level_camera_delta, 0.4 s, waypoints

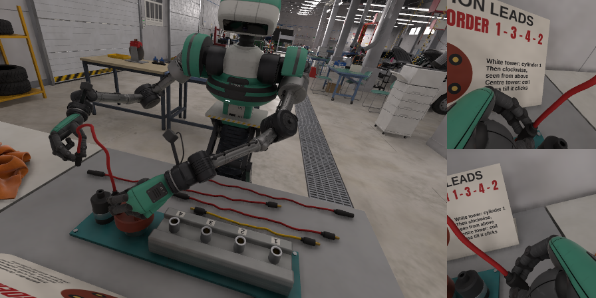R -395 371 547, 58 68 -46, -63 1 -78, 12, tips 15 33 124, 24 61 124, 10 61 125, -10 43 56, -22 42 51. L -216 390 404, -77 55 31, 38 0 93, 12, tips 16 -34 124, 25 -60 125, 6 -60 125, -10 -43 56, -22 -42 51. Base. Camera 523, 6 48 88, 99 -11 0

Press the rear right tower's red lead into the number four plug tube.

R501500500500500500488t507533484i497485494m495483491r500499500l501499501 L502508498500500499489t501472488i497514494m500512494r500500500l501501500 B500501500
